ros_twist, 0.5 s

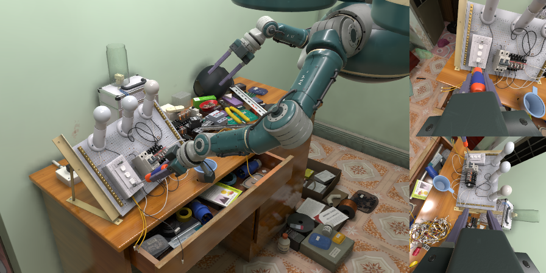R 439 96 431, 43 57 -69, 75 19 63, 42. L 357 458 268, 73 13 -67, 35 -91 21, 25. Camera -317 1025 909, 56 -65 -51, -75 -66 0

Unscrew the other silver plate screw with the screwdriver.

right_twist: {linear: {x: 0.000, y: 0.000, z: 0.000}, angular: {x: 0.00, y: 0.00, z: 0.00}}
right_gripper: {position: 0.042}
left_twist: {linear: {x: -0.004, y: -0.001, z: -0.004}, angular: {x: -1.65, y: -0.34, z: 1.46}}
left_gripper: {position: 0.000}
